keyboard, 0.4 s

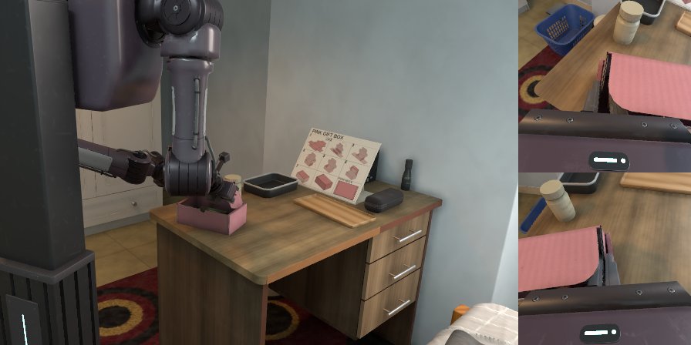R -70 498 1340, 35 60 72, 88 4 -47, 2. L -221 499 1409, 30 61 73, 93 -4 -35, 14. Base. Camera 610, 1 29 96, 100 -4 0

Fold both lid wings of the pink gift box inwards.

R> x2 L> a4 r10 s11
